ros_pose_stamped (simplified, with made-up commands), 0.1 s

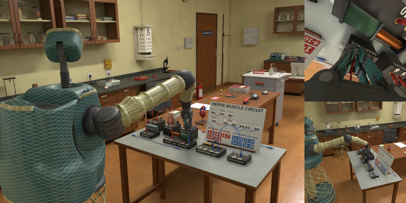R 982 -297 113, 22 0 -98, 4 100 1, 10. Base. Camera -907 -935 817, 87 43 -24, 44 -90 -4
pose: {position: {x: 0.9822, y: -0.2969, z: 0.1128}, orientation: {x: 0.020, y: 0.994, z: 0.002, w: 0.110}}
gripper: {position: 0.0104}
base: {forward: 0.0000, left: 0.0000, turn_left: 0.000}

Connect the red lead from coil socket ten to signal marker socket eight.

pose: {position: {x: 0.9811, y: -0.2987, z: 0.1143}, orientation: {x: 0.020, y: 0.994, z: 0.002, w: 0.109}}
gripper: {position: 0.0216}
base: {forward: -0.0001, left: 0.0000, turn_left: 0.000}
